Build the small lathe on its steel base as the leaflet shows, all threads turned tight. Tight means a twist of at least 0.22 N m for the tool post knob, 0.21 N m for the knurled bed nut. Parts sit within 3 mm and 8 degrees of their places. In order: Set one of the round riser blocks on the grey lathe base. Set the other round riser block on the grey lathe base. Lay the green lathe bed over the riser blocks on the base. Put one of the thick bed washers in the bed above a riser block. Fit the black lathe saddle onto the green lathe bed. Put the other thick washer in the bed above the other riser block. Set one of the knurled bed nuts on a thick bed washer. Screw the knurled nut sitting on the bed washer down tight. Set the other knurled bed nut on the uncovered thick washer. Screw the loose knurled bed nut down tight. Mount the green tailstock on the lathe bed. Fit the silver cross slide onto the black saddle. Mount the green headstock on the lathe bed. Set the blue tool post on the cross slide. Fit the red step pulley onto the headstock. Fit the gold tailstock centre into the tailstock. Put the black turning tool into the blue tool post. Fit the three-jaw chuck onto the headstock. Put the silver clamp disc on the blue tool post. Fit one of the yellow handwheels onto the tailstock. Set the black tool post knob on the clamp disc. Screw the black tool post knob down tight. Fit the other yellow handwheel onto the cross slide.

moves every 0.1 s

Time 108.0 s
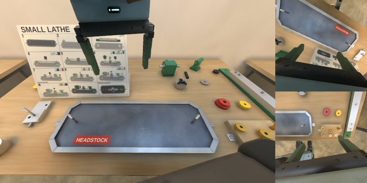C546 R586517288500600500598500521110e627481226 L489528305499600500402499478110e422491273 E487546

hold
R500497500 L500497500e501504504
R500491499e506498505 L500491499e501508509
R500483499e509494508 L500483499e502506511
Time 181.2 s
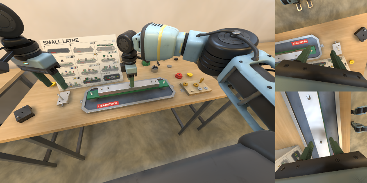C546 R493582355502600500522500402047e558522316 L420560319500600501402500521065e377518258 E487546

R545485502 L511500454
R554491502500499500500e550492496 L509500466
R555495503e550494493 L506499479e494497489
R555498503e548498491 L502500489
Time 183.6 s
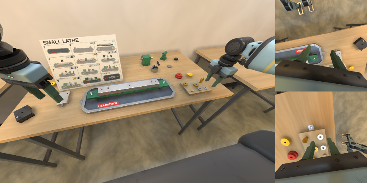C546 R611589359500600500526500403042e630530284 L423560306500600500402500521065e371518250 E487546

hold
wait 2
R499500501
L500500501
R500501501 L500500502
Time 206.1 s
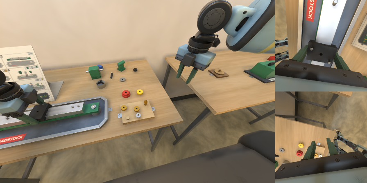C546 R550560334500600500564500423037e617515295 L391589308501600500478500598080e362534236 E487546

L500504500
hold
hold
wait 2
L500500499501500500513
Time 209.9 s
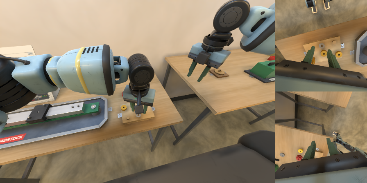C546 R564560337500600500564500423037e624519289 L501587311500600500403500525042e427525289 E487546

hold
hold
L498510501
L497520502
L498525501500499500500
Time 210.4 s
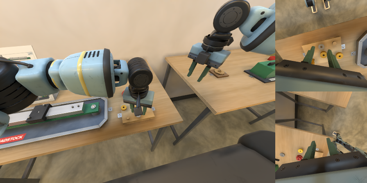C546 R564560337500600500564500423037e624519289 L500591311500600500403500526042e427528289 E487546

L499524501
L500516500
L500507500
hold
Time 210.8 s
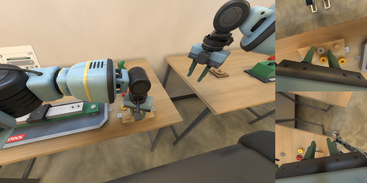C546 R564560337500600500564500423037e624519289 L500598311500600500403500525042e427532290 E487546

hold
L500500500500500500460
L500500500500500500460
L500500500500500500463
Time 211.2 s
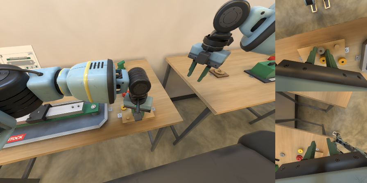C546 R564560337500600500564500423037e624519289 L500599311500600500403500525022e427532290 E487546

hold
hold
hold
L500491500
L498483499
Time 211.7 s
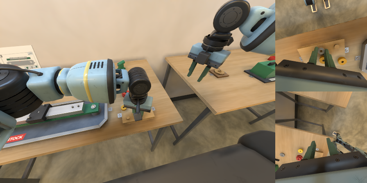C546 R564560337500600500564500423037e624519289 L500598311500600500403500525021e427531290 E487546

L490480496e488485496
L479483493500501500500
L464485488
L452489483
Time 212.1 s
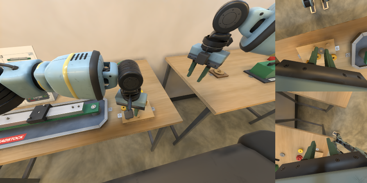C546 R564561337500600500564500423037e623519290 L491590308500600500403500526021e417527287 E487546

L447489481e449493479
L446491481e451492475
L446493481e452493471
L446494481500501501500
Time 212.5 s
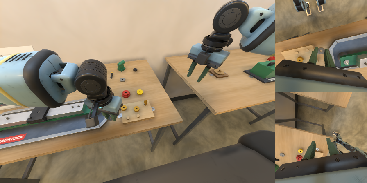C546 R564561337500600500564500423037e624519289 L469586300501600500403500525021e395523276 E487546

L446494481
L445493482
L445494484
L445495486e463503453
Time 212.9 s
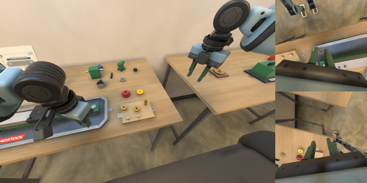C546 R564560337500600500564500423037e624519289 L446583292500600500404500526021e376524259 E487546

L444495488e467503450
L443496490500501501500e473505450
L444497492e477506451
L444497495
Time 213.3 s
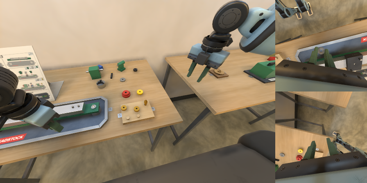C546 R564561337500600500564500423037e624519290 L422582288500600500404500527021e363527237 E487546

L443496498
L442498499
L443499501
L443499504500501500500
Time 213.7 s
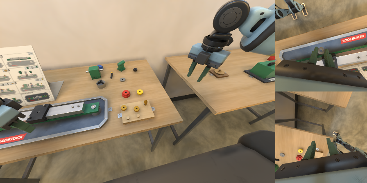C546 R564560337500600500564500423037e624519290 L397581288500600500404500527021e358531221 E487546

L443499506
L444500507
L444500508e498500494
L444500508500501501500e499498498
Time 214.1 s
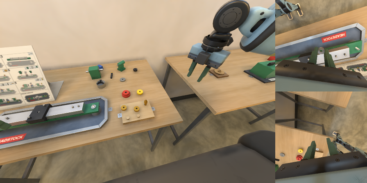C546 R564561337500600500564500423037e624519290 L373581291501600500404501528021e358532215 E487546

L444500508e500498502
L444502508e501500506
L445504508e501499510
L449508508
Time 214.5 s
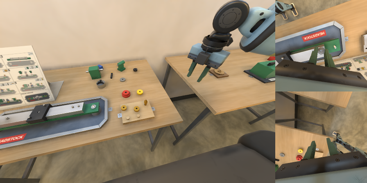C546 R564561337500600500564500423037e624519290 L352581293501600500404501529021e358532217 E487546

L463511506
L478514504
L491510503
L497505502
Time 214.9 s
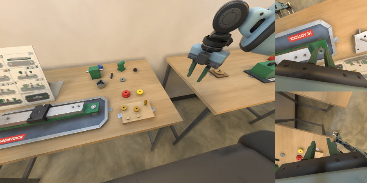C546 R564561337500600500564500423037e624519290 L338586295500600500404500529021e358533221 E487546

L500501501
hold
hold
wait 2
L500504502
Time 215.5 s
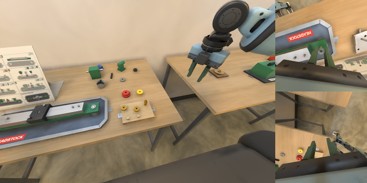C546 R564561337500600500564500423037e624519290 L337587296500600500404500529021e358533221 E487546

L500508502
L500511502
L500510501
L500509500
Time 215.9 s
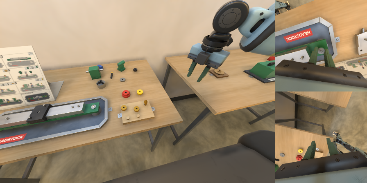C546 R564561337500600500564500423037e624519290 L338591296500600500404500529021e358534222 E487546

L500509500
L500508500
L500506500
L500503500
hold
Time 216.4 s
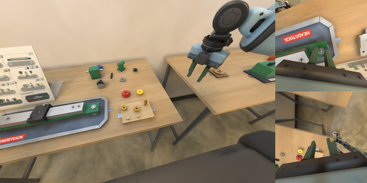C546 R564561337500600500564500423037e623519290 L337594296500600500404500529021e358535222 E487546

hold
E507500
E526500
E546500
E552500
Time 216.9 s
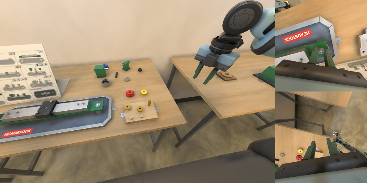C546 R572561331500600500557500418037e628519279 L343594309500600500407500537021e358535234 E492546

E539500
hold
hold
hold
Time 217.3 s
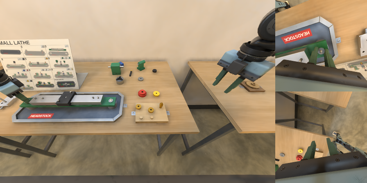C546 R585561321500600500545500411037e633519262 L355594330500600500413500549021e359535253 E500546

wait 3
L500502500
L500501500500500500516
hold
hold
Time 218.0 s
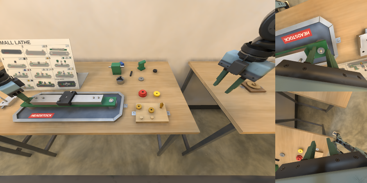C546 R585561321500600500545500411037e633519261 L355594330500600500413500549037e359535253 E500546

hold
L501499499
L501490499
L502479500
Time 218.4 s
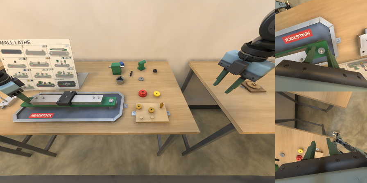C546 R585561321500600500545500411037e633519261 L355592330500600500413500549037e359535253 E500546

L513470499500502500500
L526467498500505500510
L540472498500508500500e500490500
L550481497500509500500e501492503
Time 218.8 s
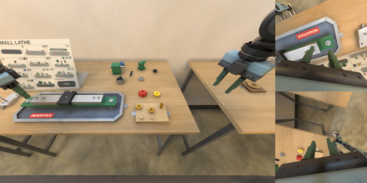C546 R585561321500600500545500411037e633519261 L365580329500600500416500555047e359532253 E500546

L554489496500510500500e503495507
L555495496500510500500e504497509
L557497497500510500500e507496513
L557499497499510500500e509496516
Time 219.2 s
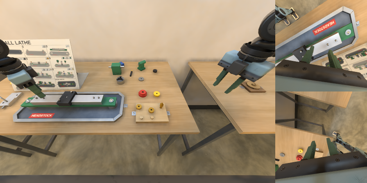C546 R585561321500600500545500411037e633519261 L389577328499600501425499566047e361530256 E500546

L556500496499510499500e510495518
L556500496500510499500e512494521
L556500497500510500500e514494523
L556500497500510500500e517495526
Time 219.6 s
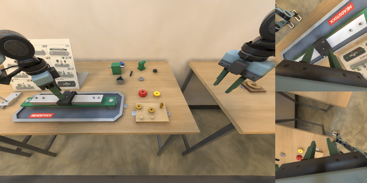C546 R585560321500600500545500411037e633519261 L413576326499600500436499577047e366527265 E500546

L556501496500510499500e520494527
L556500496500510499500
L555500496500509500500
L556500496500510500500
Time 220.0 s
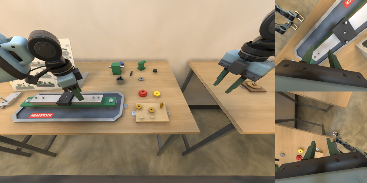C546 R585560320500600500545500411037e633519261 L437576324499600500448499585047e376524277 E500546

L556500497500510499500e534493530
L556500497500510499500e537492529
L556500496500510500500e539495528
L556500496500510500500e541496526
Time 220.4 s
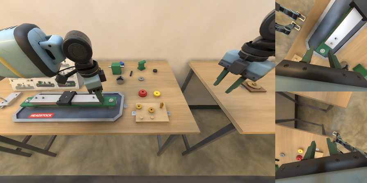C546 R585560320500600500545500411037e633519261 L461576322499600500461500592047e391522289 E500546

L557500496500510499500e544497524
L557500496500510499500e546496521
L555501496500510500500
L555501497500510500500
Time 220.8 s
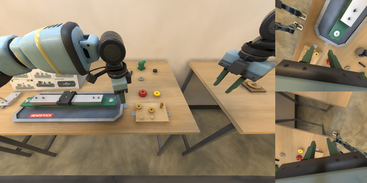C546 R585560320500600500545500411037e633519261 L485576321500600500475500597047e411520299 E500546

L555504496500509500500
L555507496500509499500e550502509
L553514496500510499500
L548520497500509500500
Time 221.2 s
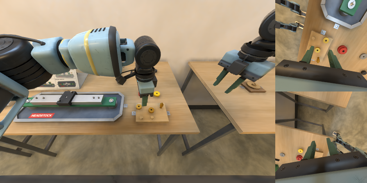C546 R585561321500600500545500411037e633519261 L508580319500600500490500599047e433522303 E500546

L532525498500505500500
L516524500501503499500
L504516501
L501507500
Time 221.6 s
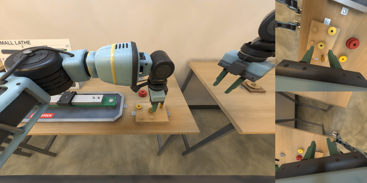C546 R585561321500600500545500411037e633519261 L517589319500600500495500600047e442528304 E500546

hold
hold
hold
hold
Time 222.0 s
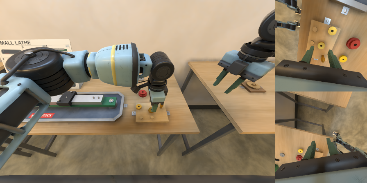C546 R585561321500600500545500411037e633519261 L518589319500600500495500600047e442529304 E500546

L499510500
L499520501
L499526501e500510501
L500525501
